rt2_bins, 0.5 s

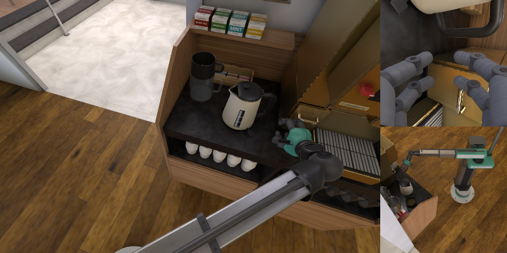R 215 -992 152, 69 -46 -56, 45 -34 83, 25, tips 18 -21 147, 18 21 146, -18 21 146, -18 -21 146. Camera 55 -499 703, 50 -25 -83, -44 -90 1

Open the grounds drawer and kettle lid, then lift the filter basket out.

0 126 124 128 127 128 126 203 128 128 128 128 128 128 128 128 128 128 128 128
